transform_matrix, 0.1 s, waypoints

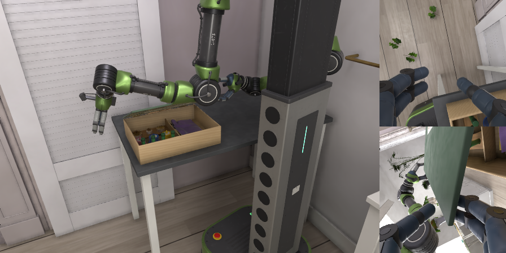R 244 75 247, 4 97 -23, -29 -20 -93, 21, tips 0 -19 145, 12 20 147, -12 18 146. L 320 589 224, 19 26 -95, 87 -49 4, 40, tips 0 29 146, 12 -28 147, -12 -28 147. Base. Camera -675 858 715, 73 -51 -46, -59 -81 -4
right matrix: 0.956 -0.290 0.041 0.244 -0.104 -0.205 0.973 0.075 -0.274 -0.935 -0.226 0.247; gripper: 0.021; thumb: 0.000 -0.019 0.145; index: 0.012 0.020 0.147; middle: -0.012 0.018 0.146
left matrix: 0.457 0.870 0.185 0.320 0.832 -0.491 0.258 0.589 0.315 0.036 -0.948 0.224; gripper: 0.040; thumb: 0.000 0.029 0.146; index: 0.012 -0.028 0.147; middle: -0.012 -0.028 0.147
base: 0.000 0.000 0.000

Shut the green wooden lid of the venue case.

right matrix: 0.969 -0.243 0.053 0.235 -0.111 -0.232 0.966 0.076 -0.223 -0.942 -0.252 0.231; index: 0.012 0.017 0.146
left matrix: 0.458 0.869 0.185 0.320 0.830 -0.493 0.260 0.588 0.317 0.035 -0.948 0.224
